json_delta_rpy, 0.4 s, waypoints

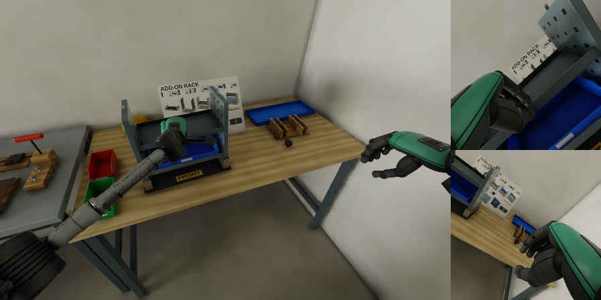R 427 -340 316, 37 12 -92, 88 28 39, 22, tips 15 28 125, 21 65 126, 4 65 125, -13 65 121, -27 67 109. L 671 156 220, 52 12 -84, -84 -11 -53, 0, tips 16 -39 123, 21 -53 125, 4 -49 124, -13 -47 122, -27 -49 109. Base. Head 0 38. Camera 98 0 633, 77 0 -64, 0 -100 0

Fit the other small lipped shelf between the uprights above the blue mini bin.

{"right": {"position": {"x": 0.3, "y": 0.0, "z": -0.2}, "thumb": {"thumb_x": 0.0, "thumb_y": 0.1, "thumb_z": 0.0}, "index": {"index_x": -0.4, "index_y": 0.0, "index_z": 0.1}, "middle": {"middle_x": 0.0, "middle_y": -0.5, "middle_z": 0.0}, "little": {"little_x": -0.3, "little_y": 0.6, "little_z": 0.0}}, "left": {"position": {"x": 0.2, "y": 0.0, "z": -2.9}, "rotation": {"roll": 0.2, "pitch": -0.5, "yaw": 0.0}, "thumb": {"thumb_x": -1.7, "thumb_y": -31.6, "thumb_z": -16.2}, "index": {"index_x": -2.0, "index_y": 29.5, "index_z": -17.8}, "middle": {"middle_x": 1.0, "middle_y": 17.6, "middle_z": -13.5}, "ring": {"ring_x": 0.9, "ring_y": 3.6, "ring_z": -1.8}, "little": {"little_x": -0.7, "little_y": -0.8, "little_z": -0.1}}}
